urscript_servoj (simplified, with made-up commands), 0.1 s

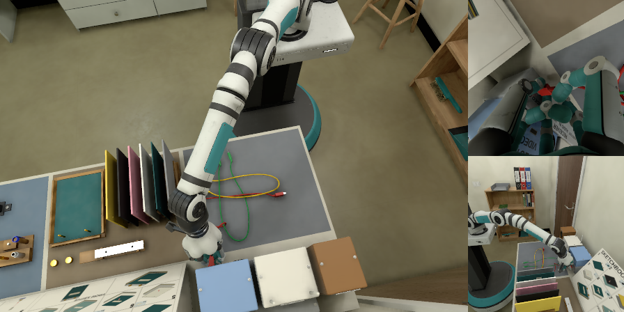R joints 35 67 42 21 52 -139, 773 -411 40, 44 4 -90, -6 100 2, 18, tips 0 -15 150, 26 -8 108, 8 15 149, -9 16 150, 20 6 93. Torso joints 554. Base. Camera 860 -323 927, -40 4 -91, 19 98 -4
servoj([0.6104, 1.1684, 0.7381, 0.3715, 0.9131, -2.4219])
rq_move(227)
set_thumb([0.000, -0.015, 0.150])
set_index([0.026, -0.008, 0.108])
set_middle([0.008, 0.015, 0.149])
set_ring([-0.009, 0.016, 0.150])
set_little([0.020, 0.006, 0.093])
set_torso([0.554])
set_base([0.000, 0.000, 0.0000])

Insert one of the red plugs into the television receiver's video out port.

servoj([0.6136, 1.1772, 0.7216, 0.3828, 0.9260, -2.4251])
rq_move(251)
set_thumb([0.000, 0.002, 0.141])
set_index([0.026, -0.008, 0.109])
set_middle([0.003, 0.001, 0.143])
set_ring([-0.006, 0.007, 0.146])
set_base([0.000, 0.000, 0.0007])
